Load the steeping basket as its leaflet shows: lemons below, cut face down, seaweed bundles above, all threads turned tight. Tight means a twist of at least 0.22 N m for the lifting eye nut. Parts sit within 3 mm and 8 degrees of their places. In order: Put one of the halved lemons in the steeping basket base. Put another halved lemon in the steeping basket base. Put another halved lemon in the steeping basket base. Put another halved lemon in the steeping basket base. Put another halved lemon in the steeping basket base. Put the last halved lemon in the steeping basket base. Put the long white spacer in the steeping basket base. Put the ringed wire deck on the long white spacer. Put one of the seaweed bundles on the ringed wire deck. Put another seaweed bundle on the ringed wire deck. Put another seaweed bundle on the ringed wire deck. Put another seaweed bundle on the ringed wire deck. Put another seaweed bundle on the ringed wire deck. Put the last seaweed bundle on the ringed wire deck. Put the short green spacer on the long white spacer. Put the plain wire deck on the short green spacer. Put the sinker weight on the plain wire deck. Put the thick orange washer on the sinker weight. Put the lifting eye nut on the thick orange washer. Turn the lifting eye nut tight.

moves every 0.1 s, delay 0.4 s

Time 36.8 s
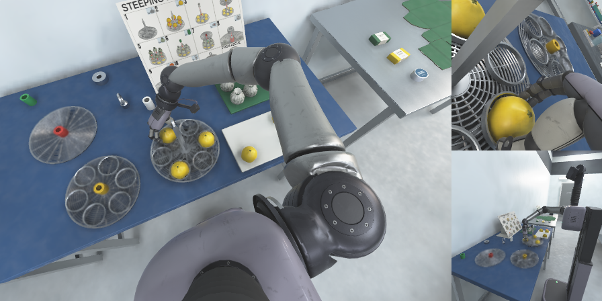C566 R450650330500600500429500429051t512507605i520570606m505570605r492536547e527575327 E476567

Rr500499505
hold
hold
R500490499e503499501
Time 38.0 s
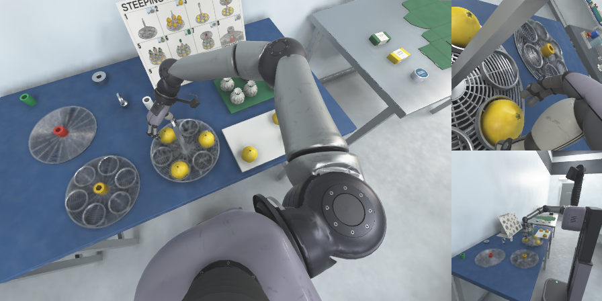C566 R451643331500600500430500429058t512504605i520574606m505574606r492533555e530571328 E476567

R569501500500486499500e549500492
R569501492500486500500
R569500486500486500500
R567500479500486499500
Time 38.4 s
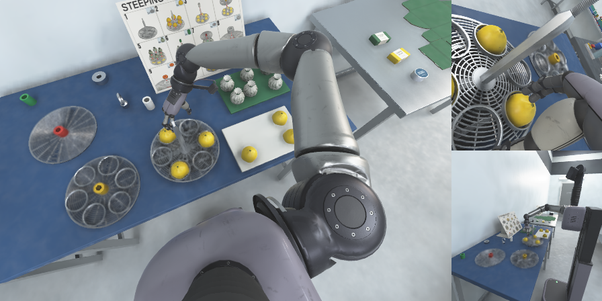C566 R466639337499600500437500422069t512499605i520580606m505580605r492533555e541569328 E476567

R565500474500485499500
R562501467500486499500
R558501461500486500500
R552501457500487500500
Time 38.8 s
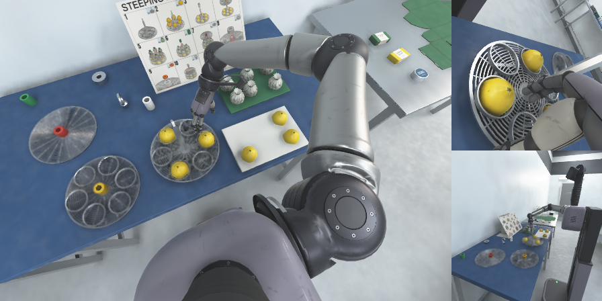C566 R487640337499600500449500414069t512499605i520580606m505580605r492533555e556568325 E476567

R545500456500489500500
R535500461500491499500
R525500468499493499500
R515499479
